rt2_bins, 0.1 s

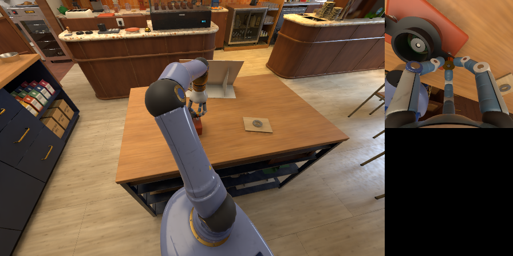R 493 -209 131, 0 0 -100, -32 -95 0, 19, tips 0 -18 146, 15 10 147, -14 8 146. Base. Head -30 48. Camera 9 111 645, 58 -34 -74, -50 -86 0

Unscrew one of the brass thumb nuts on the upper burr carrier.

0 128 128 128 128 128 168 247 128 128 128 128 128 128 128 128 128 128 128 128 128 128
